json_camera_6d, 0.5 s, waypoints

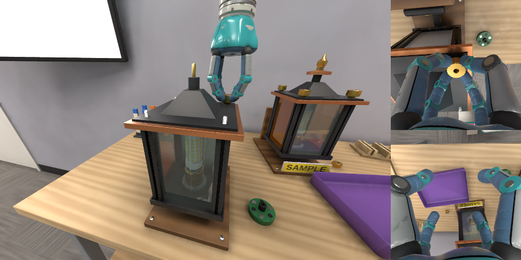R 357 -39 31, 1 91 42, -50 -36 79, 78, tips 0 -46 123, 45 0 123, 0 46 123, -46 0 123. L 69 -74 277, -1 91 41, 89 -18 41, 18, tips 0 17 123, 16 0 123, 0 -15 123, -16 0 122. Base. Head 10 24. Camera 1074, 0 -91 -41
{"right": {"position": [0.357, -0.039, 0.031], "rotation": [-0.865, 0.217, -0.453, -0.502, -0.358, 0.787], "gripper": 0.078, "thumb": [0.000, -0.046, 0.123], "index": [0.045, 0.000, 0.123], "middle": [0.000, 0.046, 0.123], "ring": [-0.046, 0.000, 0.123]}, "left": {"position": [0.069, -0.074, 0.277], "rotation": [-0.450, -0.369, 0.813, 0.893, -0.180, 0.412], "gripper": 0.018, "thumb": [0.000, 0.017, 0.123], "index": [0.016, 0.000, 0.123], "middle": [0.000, -0.015, 0.123], "ring": [-0.016, 0.000, 0.122]}, "base": [0.000, 0.000, 0.000], "head": [0.178, 0.422]}

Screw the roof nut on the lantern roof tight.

{"right": {"position": [0.357, -0.038, 0.031], "rotation": [-0.865, 0.216, -0.454, -0.502, -0.358, 0.787], "gripper": 0.078, "thumb": [0.000, -0.045, 0.123], "index": [0.046, 0.000, 0.123], "middle": [0.000, 0.047, 0.123], "ring": [-0.046, 0.000, 0.123]}, "left": {"position": [0.070, -0.075, 0.276], "rotation": [0.532, -0.348, 0.772, 0.847, 0.223, -0.483], "gripper": 0.003, "thumb": [0.000, -0.006, 0.108], "index": [-0.016, 0.001, 0.099], "middle": [0.000, 0.017, 0.099], "ring": [0.014, 0.001, 0.100]}, "base": [0.000, 0.000, 0.000], "head": [0.177, 0.422]}
